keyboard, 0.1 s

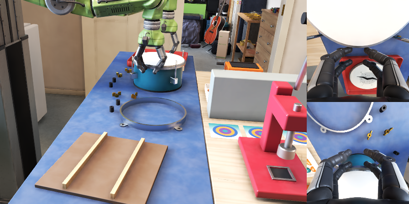R 3 352 1121, 0 100 0, -97 0 24, 28, tips 18 -22 147, 18 22 147, -18 23 147, -18 -24 147. L 70 352 1386, 0 100 0, -97 0 24, 27, tips 18 22 147, 18 -21 147, -18 -22 146, -18 21 146. Base. Camera 459, 2 40 92, 100 -4 0

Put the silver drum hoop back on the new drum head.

R> r5 x1 L> r5
